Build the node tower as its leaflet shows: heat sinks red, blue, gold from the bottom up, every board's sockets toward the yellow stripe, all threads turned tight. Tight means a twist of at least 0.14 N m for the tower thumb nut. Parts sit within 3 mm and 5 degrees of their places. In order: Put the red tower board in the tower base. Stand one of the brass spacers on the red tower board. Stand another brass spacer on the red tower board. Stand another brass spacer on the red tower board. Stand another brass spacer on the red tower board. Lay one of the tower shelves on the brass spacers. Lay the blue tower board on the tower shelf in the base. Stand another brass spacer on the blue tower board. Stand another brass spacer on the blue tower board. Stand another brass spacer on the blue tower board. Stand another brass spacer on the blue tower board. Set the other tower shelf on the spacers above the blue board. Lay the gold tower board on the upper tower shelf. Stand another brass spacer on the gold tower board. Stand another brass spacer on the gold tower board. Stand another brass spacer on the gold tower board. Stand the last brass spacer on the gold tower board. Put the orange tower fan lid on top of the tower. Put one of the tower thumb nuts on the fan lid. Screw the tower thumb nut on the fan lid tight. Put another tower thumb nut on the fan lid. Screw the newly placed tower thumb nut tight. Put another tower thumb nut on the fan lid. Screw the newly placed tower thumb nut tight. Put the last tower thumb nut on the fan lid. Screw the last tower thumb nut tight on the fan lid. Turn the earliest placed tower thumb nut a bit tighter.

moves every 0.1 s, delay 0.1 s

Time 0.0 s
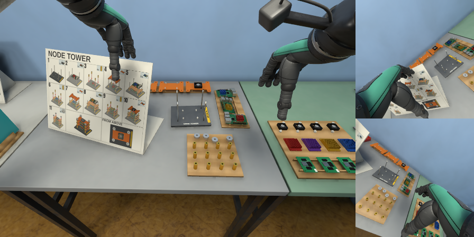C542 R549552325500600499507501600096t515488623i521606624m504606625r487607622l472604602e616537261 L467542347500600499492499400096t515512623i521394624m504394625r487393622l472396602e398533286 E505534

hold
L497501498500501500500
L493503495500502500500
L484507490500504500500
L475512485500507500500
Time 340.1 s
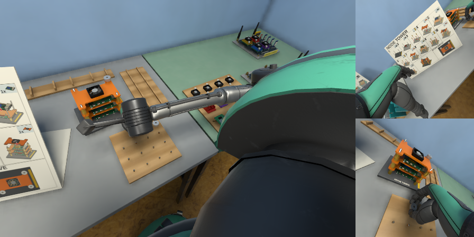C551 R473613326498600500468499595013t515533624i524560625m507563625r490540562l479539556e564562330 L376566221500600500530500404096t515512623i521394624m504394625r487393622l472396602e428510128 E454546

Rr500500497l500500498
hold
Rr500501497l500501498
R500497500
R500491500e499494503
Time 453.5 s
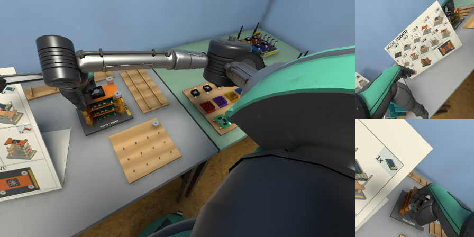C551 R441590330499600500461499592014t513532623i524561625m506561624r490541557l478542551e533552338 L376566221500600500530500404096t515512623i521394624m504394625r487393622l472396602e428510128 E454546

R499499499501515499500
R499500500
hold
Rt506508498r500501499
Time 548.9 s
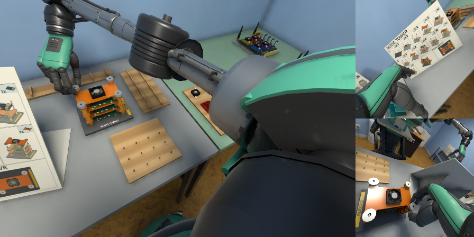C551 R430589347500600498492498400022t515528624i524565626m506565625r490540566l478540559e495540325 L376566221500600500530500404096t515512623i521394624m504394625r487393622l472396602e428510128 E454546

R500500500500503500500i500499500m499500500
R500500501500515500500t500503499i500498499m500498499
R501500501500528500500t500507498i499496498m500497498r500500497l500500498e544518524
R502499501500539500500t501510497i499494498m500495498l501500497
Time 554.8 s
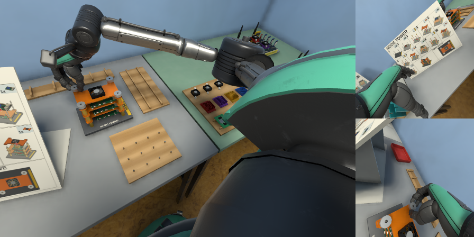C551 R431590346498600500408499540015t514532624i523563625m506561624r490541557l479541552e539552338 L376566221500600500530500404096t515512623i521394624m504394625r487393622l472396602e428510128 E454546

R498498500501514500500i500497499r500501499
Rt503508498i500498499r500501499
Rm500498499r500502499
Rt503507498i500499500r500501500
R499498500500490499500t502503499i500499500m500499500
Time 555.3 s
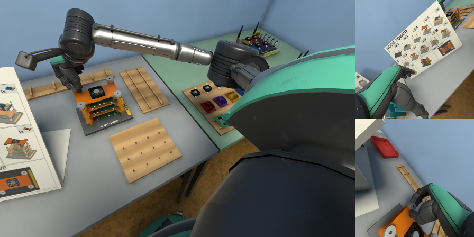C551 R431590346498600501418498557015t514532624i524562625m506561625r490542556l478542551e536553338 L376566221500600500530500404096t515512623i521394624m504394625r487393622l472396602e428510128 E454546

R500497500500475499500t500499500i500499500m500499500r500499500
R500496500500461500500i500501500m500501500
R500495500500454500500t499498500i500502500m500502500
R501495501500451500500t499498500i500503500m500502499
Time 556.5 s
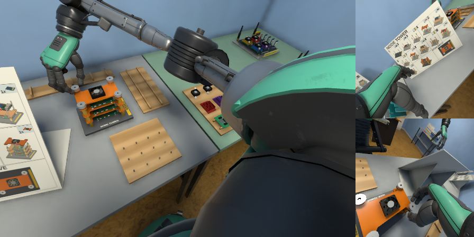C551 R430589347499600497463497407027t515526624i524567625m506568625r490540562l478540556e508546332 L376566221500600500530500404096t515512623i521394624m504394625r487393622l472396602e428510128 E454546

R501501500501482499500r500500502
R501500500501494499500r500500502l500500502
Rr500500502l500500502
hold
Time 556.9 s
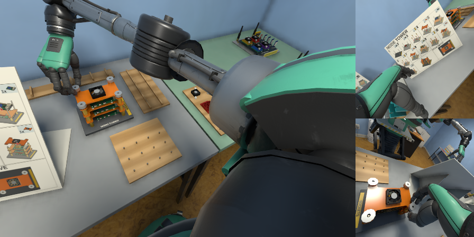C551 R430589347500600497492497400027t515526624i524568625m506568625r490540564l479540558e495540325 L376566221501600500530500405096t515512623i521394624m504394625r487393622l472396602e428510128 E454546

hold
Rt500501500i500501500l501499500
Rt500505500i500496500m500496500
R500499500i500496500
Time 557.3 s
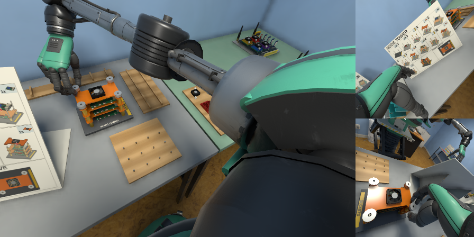C551 R430589347500600497492497400027t515526624i524568625m506568625r490540566l479539559e495540325 L376566221500600500530500404096t515512623i521394624m504394625r487393622l472396602e428510128 E454546

Rt500505500m500496500
R500500500500503500500i500496500m500497500
R500500500500515500500t501502499i499500500m500499500
R501500501500527500500t501506498i499499499m500498499r500500498l500501498e544519524
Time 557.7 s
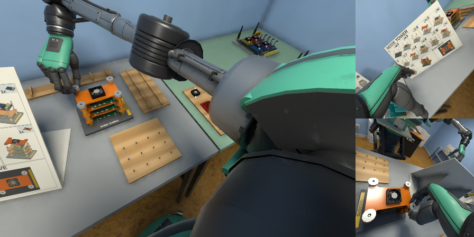C551 R430589347500600497490498401018t515530625i524564625m506563625r490540566l479539559e495541326 L376566221500600500530500404096t515512623i521394624m504394625r487393622l472396602e428510128 E454546

R502499501500539500500t501511497i499497499m500497499r500500497l500500497
R502499500500547500500t501509497m500497498
R502499499500551501500t501508498i500495499m500496499r500500497l501500497
R501499499500552501500i499494498r500500497e556509510
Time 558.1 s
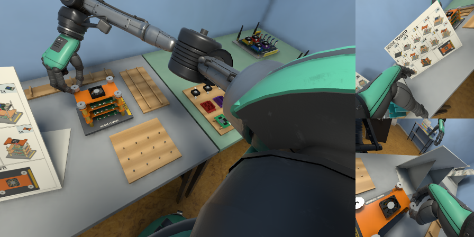C551 R431589347500600498441499419015t514534623i523564625m506562625r490540563l479539557e516549335 L376566221501600500530500404096t515512623i521394624m504394625r487393622l472396602e428510128 E454546

R500499499500552500500i499494499l501501498
R500499499501551500500t502508498m500496498r500500497l500500498
R500499498501550501500l500500498
R499499498500549501500
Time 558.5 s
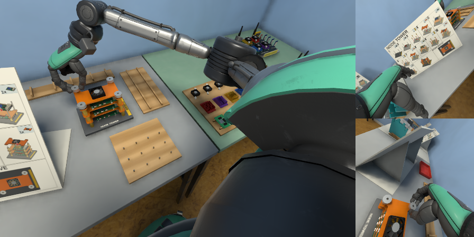C551 R431590347500600500402500481014t514533624i524563625m506561625r491540560l479540554e536551338 L376566221500600500530500405096t515512623i521394624m504394625r487393622l472396602e428510128 E454546

R499499499499547501500r499501498l500501498
R499499499500543501500
R499499499501530500500
R499499500500514500500t503509498i499496499m500497500r500501499l500501499
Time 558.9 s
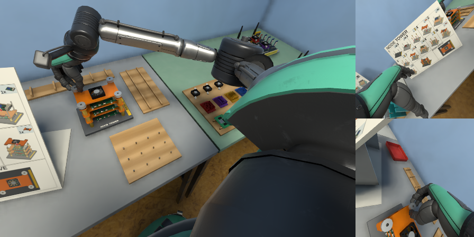C551 R431590346498600500412498547014t514533624i523562625m506561624r490541557l479540552e538552338 L376566221500600500530500404096t515512623i521394624m504394625r487393622l472396602e428510128 E454546

hold
R499499500t504509498i499497499m500498499r500501499
Rt504507498i500498499l500501500
R499498500500490499500t502504499i500499499m500499499
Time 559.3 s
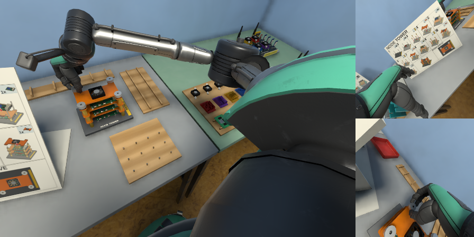C551 R431590346498600501418498557014t514532624i523562625m506561625r490542556l478541551e537553338 L376566221500600500530500404096t515512623i521394624m504394625r487393622l472396602e428510128 E454546

R500497500500475499500t499500500i500500501m500500501l500499500
R500496500500462500500t499499500i500501500m500501500l500499500
R500496501499454500500t499499500i500502500m500502500
R501496501499451500500t500498500m500502500
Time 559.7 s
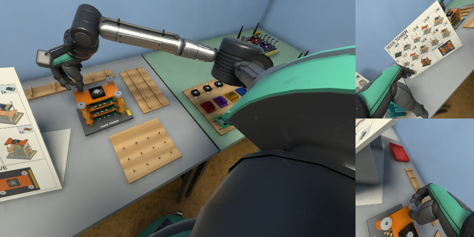C551 R431589346499600500404499528017t514531624i524563626m506562625r490542556l478541551e539551338 L376566221500600500530500404096t515512623i521394624m504394625r487393622l472396602e428510128 E454546

R500497501499449500500t500497500i500504500m500503500
R500499502500448500500t500496500m500504500r500499502l501498502
R499500501500448501500t501497500m500504500r500498506l501499505
R499501500499448501500i500501500r500500505l501499504
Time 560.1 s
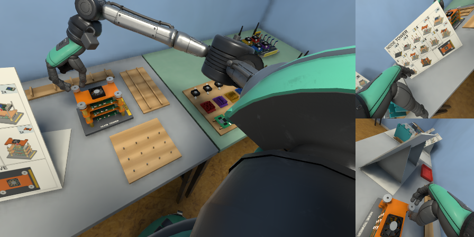C551 R431588347499600499406499465022t514528624i524566625m506565625r490542556l478541551e531551338 L376566221500600500530500405096t515512623i521394624m504394625r487393622l472396602e428510128 E454546

R499502500499448500500t501499500r500500503
R499503500500452500500r500500502l500500502
R499503499501460500500r500500502
R500503499501468500500r500500502l500500502
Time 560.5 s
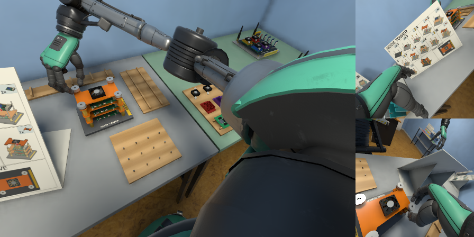C551 R430589347499600497463497407027t515526624i524567625m506568625r490541562l479539556e508546332 L376566221500600500530500404096t515512623i521394624m504394625r487393622l472396602e428510128 E454546

R501501500501482499500r500500502
R502500501501494499500r500500502l500500502
R502500501501499499500r500500502
hold
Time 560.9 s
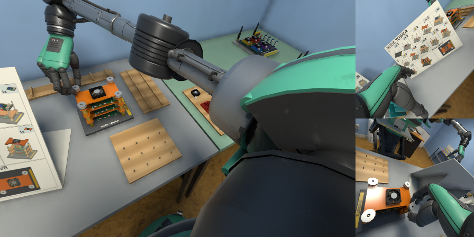C551 R430589347500600497492497400027t515526624i524568625m506568625r490541564l478539558e495540325 L376566221500600500530500405096t515512623i521394624m504394625r487393622l472396602e428510128 E454546

Rt500504500i500497500m500497500l501500501
Rt500505500i500496500m500495500
R500500500t500505500i500496500
R500500501500501500500t500501500i500501500m500499500
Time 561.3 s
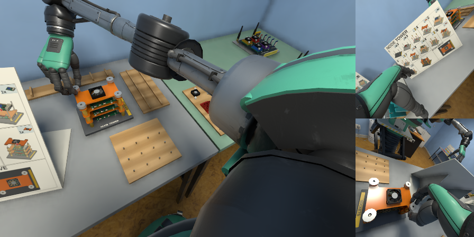C551 R430589347500600497492497400022t515529624i524565625m506566625r490541566l479539559e495540325 L376566221500600500530500405096t515512623i521394624m504394625r487393622l472396602e428510128 E454546

R500500501500504500500t501505498i500499499m500499499r500500499l500500499
R500500500500516500500t501510497i499496499m500496498r500500497l500500497
R501500500501529500500t501511497i499494499m500495498e548520526
R502499500500540500500r500500497l501500497
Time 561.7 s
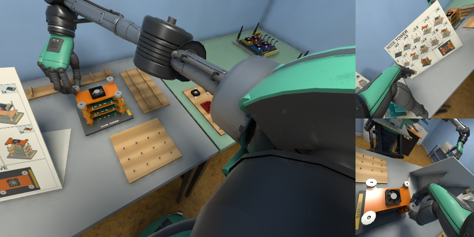C551 R430590347500600498482498402016t515532624i523563625m506563624r490541565l479539558e499543328 L376566221501600500530500404096t515512623i521394624m504394625r487393622l472396602e428510128 E454546

R502500500500547500500r500500497l501501498
R502500499500551501500l501501498e561515516
R501499499500552501500t503508498i499495499r500500497l500500498
R501499499500552501500l500500498
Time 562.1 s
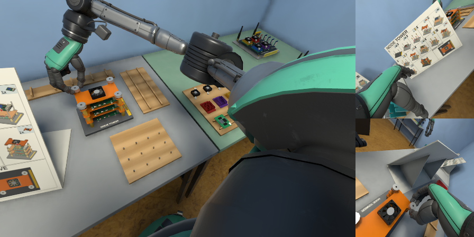C551 R431590347500600499426499433014t514533624i523563625m506562624r490541561l479540555e523550337 L376566221501600500530500404096t515512623i521394624m504394625r487393622l472396602e428510128 E454546

R500500499500551501500r500501497l500500498
R500500498500549501500e522502501
R499500498500549500500r500501498l500501498
R499499499500547500500
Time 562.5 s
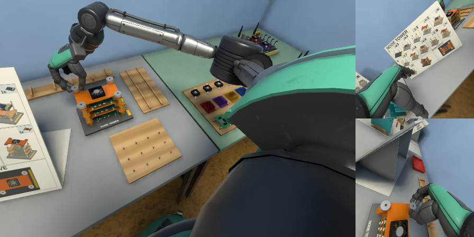C551 R431590346499600500400499500014t515533624i523563625m506562624r490541558l479540553e539551339 L376566221500600500530500404096t515512623i521394624m504394625r487393622l472396602e428510128 E454546

R499499499500543500500r499501498
R499499500500529500500
R499499500500513500500
hold
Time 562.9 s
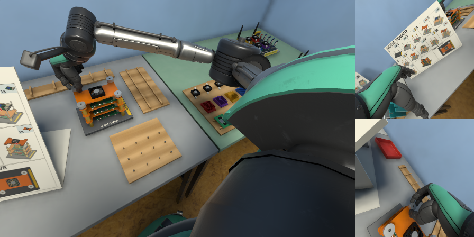C551 R431589346498600500417499555014t514533624i523562625m506562624r490542556l478541551e537552338 L376566221500600500530500404096t515512623i521394624m504394625r487393622l472396602e428510128 E454546

hold
R499498501500484499500t503508498i500497499m500498500r500501500l500501500
R500497501500467499500t501504499i500499499m500499500
R500496501500456500500t499500500i500501500m500501500r500499500l500499500
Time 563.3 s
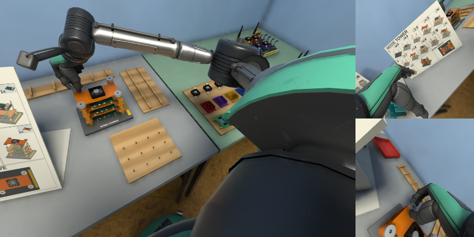C551 R431589346499600500414499550015t515532624i523562625m506561624r490542556l478541551e537552338 L376566221500600500530500404096t515512623i521394624m504394625r487393622l472396602e428510128 E454546

R500495501499451500500t499499500r500499500l500499500
R500495501499448501500t499498499i500501500m500502499
R501498501499448501500t499498500i500502500m500503500
R500500501500448500500t499496500i500504500m500504500
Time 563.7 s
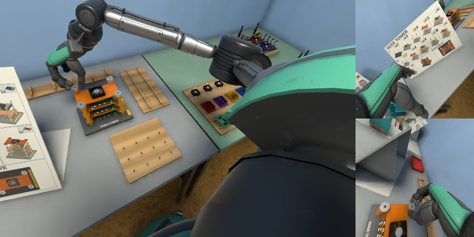C551 R431588346499600499401499484017t515531624i524564625m506563624r490542556l478541551e536551338 L376566221500600500530500404096t515512623i521394624m504394625r487393622l472396602e428510128 E454546

R499501501500448500500t500496500i500503500r500499502l501500501
R499502500499447500500i500502500r500499506l501498503
R499503499499449500500t501498500m500501501l501499505
R499503499500456500500m500501501l500499503
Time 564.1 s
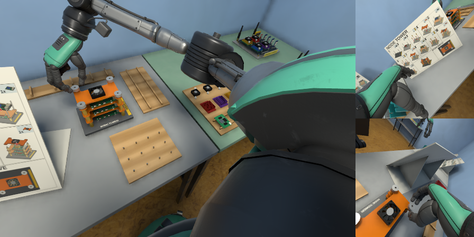C551 R431588347499600498440498420025t514527624i524567625m506567624r490541558l478540552e517549335 L376566221500600500530500404096t515512623i521394624m504394625r487393622l472396602e428510128 E454546

R500503500501463500500r500500502l500500502
R501502500501475500500r500500502l500500502
R501500500501489499500r500500502
R501500501501497499500r500500502
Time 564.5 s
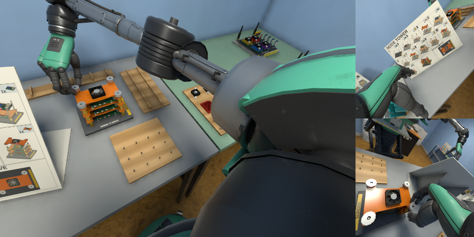C551 R430589347499600497489497401027t515526624i524567625m506568625r490541563l478539556e496541326 L376566221500600500530500405096t515512623i521394624m504394625r487393622l472396602e428510128 E454546

Rr500500502l501500502
hold
Rl501500502
Rt500504500i500496500m500495500
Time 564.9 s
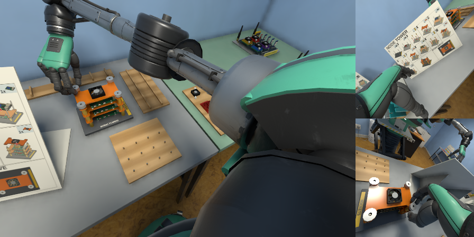C551 R430589347500600497492497400027t515526624i524567625m506568625r490541565l479539559e494540325 L376566221500600500530500404096t515512623i521394624m504394625r487393622l472396602e428510128 E454546

hold
R500499500500501500500i500496500m500495500
Rt500503500i500497500
R500500500500509500500t500499500i500499500m500499500
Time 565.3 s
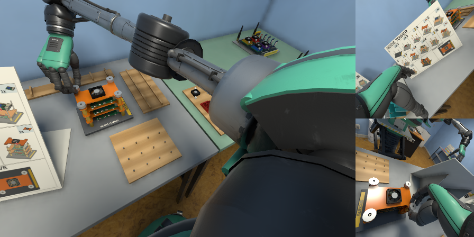C551 R430589347500600497491498400019t515530624i524564625m506563625r490541566l479539559e495540325 L376566221500600500530500404096t515512623i521394624m504394625r487393622l472396602e428510128 E454546

R501501500500523500500t500503499i500498499m500498499r500500499l500500499
R502500501500535500500t501508498i499497499m500496498r500500497l500500497e554523526
R502499501500544500500t501509498i499496499
R502499500500550500500t501508498i499494499m500495498r500500497l501500497
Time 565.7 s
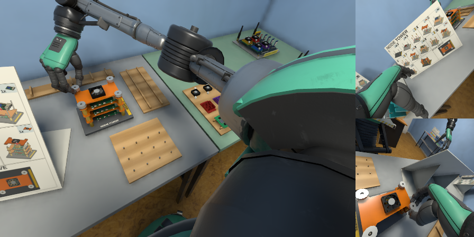C551 R430589347500600498455498410015t515533623i524563625m506562625r490541564l479539558e508546332 L376566221501600500530500404096t515512623i521394624m504394625r487393622l472396602e428510128 E454546

R501499499501552501500r500500497l501501498
R501499499501552501500l501501498e551505508
R501499499500552501500i499494498r500500497l500500498
R500500499500552501500l500500498
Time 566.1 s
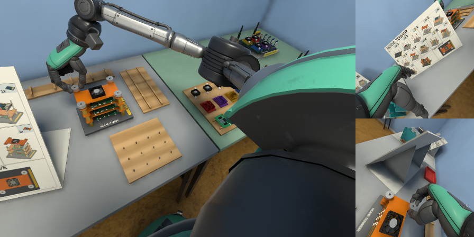C551 R431589346499600500406499465014t515533623i524562625m506561625r490541561l479540555e531552338 L376566221501600500530500404096t515512623i521394624m504394625r487393622l472396602e428510128 E454546

R500499499500551501500r500501497l500500498
R500499499500549501500l500501498
R499499499500544501500
R499499499501535500500r500501498l500501499
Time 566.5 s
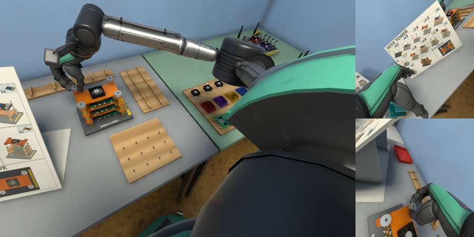C551 R431590346498600500407499536014t515533623i524561625m506561625r490541558l479541552e540552338 L376566221501600500530500404096t515512623i521394624m504394625r487393622l472396602e428510128 E454546

R499499500501519500500
hold
hold
R500497500500484499500t502507498i499497499m500497499r499501500
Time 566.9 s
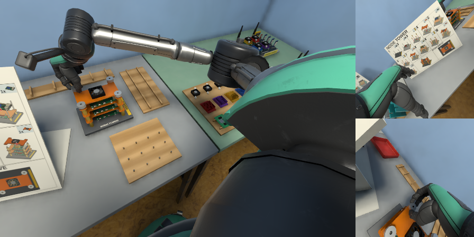C551 R431590346498600501418498557014t514532623i524561625m506561625r490542556l478541551e537553338 L376566221500600500530500404096t515512623i521394624m504394625r487393622l472396602e428510128 E454546

R501496500500467499500t501503500i500499500m500499500r500501500
R501495500500457500500t499500500i501500500m500501500r500499500
R501495501499453501500t499499500i500501500r500499500
R501496501499450501500t499498499m500501499
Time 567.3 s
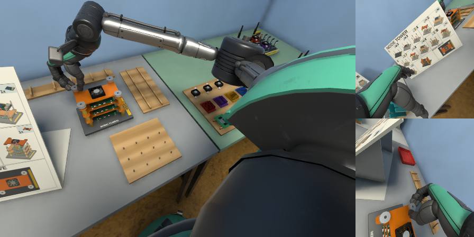C551 R431589346499600500401499513016t515531624i525562625m506562625r490542556l478541551e539551338 L376566221500600500530500404096t515512623i521394624m504394625r487393622l472396602e428510128 E454546

R500498501500449500500t499497500i499502500m500502500
R499499501500448500500i500502500m500503500
R499501500499448500500t500498500i500502499
R499502500499448501500i500502500m500503500r500500502l500499501
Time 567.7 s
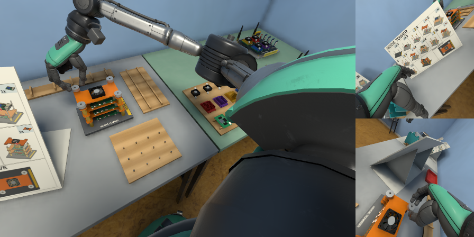C551 R431588347499600498419498442021t514528624i524565625m506564625r490542556l478541551e529551338 L376566221500600500530500404096t515512623i521394624m504394625r487393622l472396602e428510128 E454546

R500503500500448501500t501498500i500502500m500503500r500500504
R500503499500455500500t501498501i500502501r500499503l500498505
R499503499501462499500r500499506l500499504
R500502500501474499500i500501500
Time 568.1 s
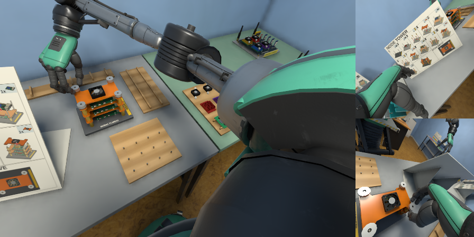C551 R430589347499600497475496403026t515526624i524567626m506567625r490541560l478540555e506545331 L376566221500600500530500405096t515512623i521394624m504394625r487393622l472396602e428510128 E454546

R501501500501487499500r500500504l501500502
Rr500500502
R501500501r500500502l501500502
Rl500500502
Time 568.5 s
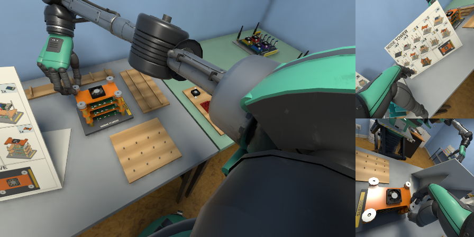C551 R430589347500600497492497400027t515526624i524568625m506568625r490540565l479539557e494540325 L376566221500600500530500404096t515512623i521394624m504394625r487393622l472396602e428510128 E454546

Rt500505500i500495500m500496500l500500502
R500500500500501500500
Rt500505500i500495500m500496500
Rt500501500i500499500m501500500
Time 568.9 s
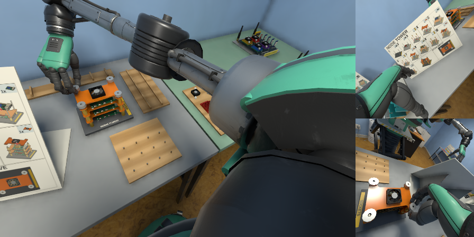C551 R430589347500600497492497400019t515530624i524563625m506564625r490540566l479539559e495540325 L376566221501600500530500404096t515512623i521394624m504394625r487393622l472396602e428510128 E454546

R500500500500508500500t501506498i499497499m500498499r500500499l500500499
R500500501501521500500t501510497i499496499m500496499r500500497l500500497e536514521
R502500501501534500500t500504499i499498500m500499500l501500497
R502499500500543500500i499497499m500499500r500500497
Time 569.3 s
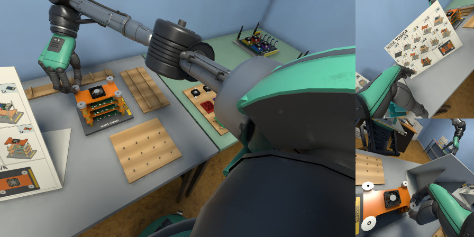C551 R430590347500600499472499404015t515533624i524563625m506563625r490540564l478539557e502543329 L376566221501600500530500405096t515512623i521394624m504394625r487393622l472396602e428510128 E454546

R502499500500550501500t501503499i499496498r500500497l501501498
R501499500500552501500t501505499m500497499l500500498
R501499500500552501500t501506499i499495499r500500497l500500498e550504509
R500499500500551501500t501507498m500496498r500500497l500500498
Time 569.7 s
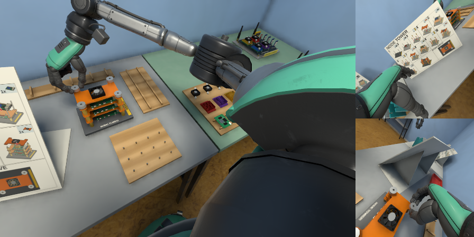C551 R431590347500600499416499446015t515533624i524563625m506563625r490540561l479540555e526551337 L376566221501600500530500404096t515512623i521394624m504394625r487393622l472396602e428510128 E454546

R500499500500550501500t501508498i499494499m500496498l500501498
R499499500500550501500r500501498l500501498
R499499499500549501500t501507498r500501498
R499499500500545501500i499495498m500497499l500501499
